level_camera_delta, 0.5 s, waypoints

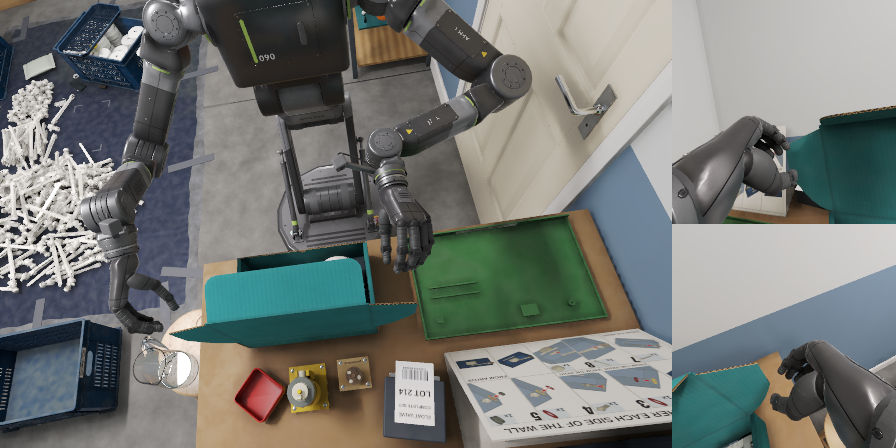R -414 701 149, 65 65 -40, -53 1 -85, 30, tips 15 24 124, 21 69 126, 4 70 125, -13 70 122, -27 72 109. L 30 675 233, -14 58 -80, -46 68 57, 30, tips 15 -24 125, 21 -70 126, 4 -69 125, -12 -70 122, -28 -72 109. Base. Camera 1776, -10 90 42, 99 11 0

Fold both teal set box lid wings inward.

R504489452500501500501t500500500i500501500m500500500r500500500l500500500 L559515474525500537501t500500500i500500500m500500500r500499500l500500500 B500500500
